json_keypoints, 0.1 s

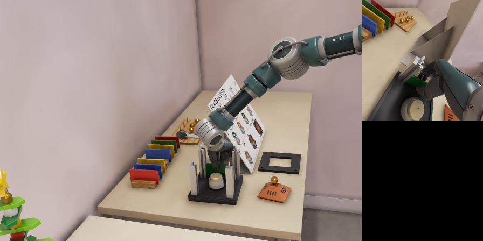R 318 -679 62, -7 -6 -100, -78 -62 9, 20, tips 15 29 125, 23 64 125, 7 64 125, -10 41 65, -22 39 59. Base. Camera 1003 311 714, -46 -81 -36, -85 52 -9
{"arm": {"points": [326.1, -671.9, 181.8, 333.6, -666.6, 60.4, 302.0, -691.6, 64.1], "thumb": [14.5, 29.0, 124.5], "index": [23.4, 64.4, 125.5], "middle": [6.6, 64.4, 125.1], "ring": [-9.8, 40.9, 65.0], "little": [-21.5, 39.3, 59.4]}, "base": [0.0, 0.0, 0.000]}

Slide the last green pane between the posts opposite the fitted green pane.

{"arm": {"points": [325.6, -672.3, 191.4, 333.2, -666.9, 70.1, 301.5, -692.0, 73.8], "thumb": [14.6, 28.8, 124.5], "index": [23.2, 64.5, 125.5], "middle": [6.6, 64.6, 125.1], "ring": [-9.8, 39.9, 65.9], "little": [-21.3, 39.5, 59.5]}, "base": [-0.1, -0.2, 0.000]}
